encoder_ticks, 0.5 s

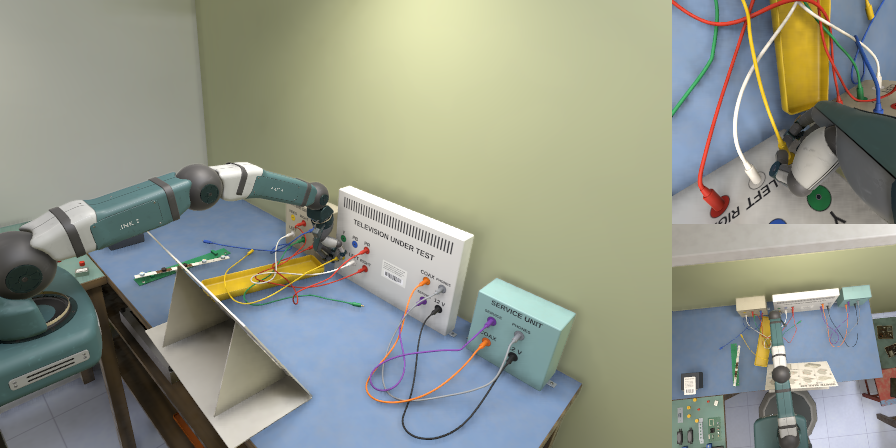R joints -3 74 39 45 -109, 821 -4 62, 50 -55 -67, -5 75 -66, 0, tips 18 36 105, 20 55 107, 7 45 62. Torso joints 623. Base. Camera 16 -795 720, 63 65 -43, 73 -68 5
2020,2887,2495,2562,808,0,18,36,105,20,55,107,7,45,62,623,0,0,2048

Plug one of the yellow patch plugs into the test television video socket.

2020,2943,2383,2615,807,0,19,52,96,22,39,97,7,45,63,623,0,0,2048
